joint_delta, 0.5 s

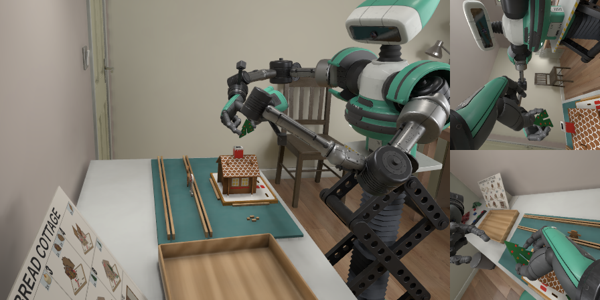R joints 86 56 -83 106 114 -42 49, 473 -25 1049, -41 76 -50, 91 29 -30, 24, tips 15 19 124, 15 71 125, 6 45 63, -10 43 56, -22 41 51. L joints 57 35 -33 87 133 -97 -113, 439 68 1109, 6 -83 -56, 86 32 -39, 27, tips 15 -18 124, 15 -76 125, 6 -44 74, -10 -40 66, -22 -39 60. Torso joints 274. Base. Camera 788 1154 1387, -20 -93 -32, -98 20 5

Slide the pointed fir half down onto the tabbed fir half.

R451523528540554532426485t500515497i502486497m500500501r500500500l500500500 L499482491502482508483501t500500500i501499500m500500501r499500500l500500500 B500500500
